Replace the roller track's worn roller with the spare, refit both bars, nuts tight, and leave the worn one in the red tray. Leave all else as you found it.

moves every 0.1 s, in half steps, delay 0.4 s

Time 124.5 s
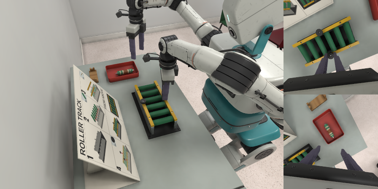C545 R492641469500600500542500591089e545590519 L523658403500600500511500599024e552574336

L502504500502608500500e486528490
L502504500502608500500
L502504500500608498500
L502504500500608498500
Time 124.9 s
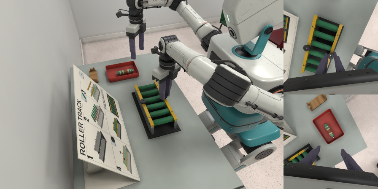C545 R492641469500600500542500591089e545590519 L523658403500600500579500561024e548580333

L502504500500608500500
L502504500500608500500
L502504500500608498500e491522498
L502504500500608498500
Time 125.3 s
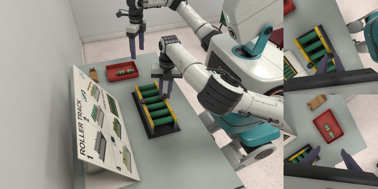C545 R492641469500600500542500591089e545590519 L523658403500600500599500485024e545586331

L502506500500608500500
L502506500500608498500
L502506500500608498500
L502506500500608500500
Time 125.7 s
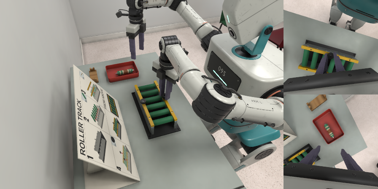C545 R492640469500600500542500591089e545590519 L523658403500600500557500418024e543592330

L502506500500602500510e494514503
L502506500500564500500
hold
L500502500500504500500
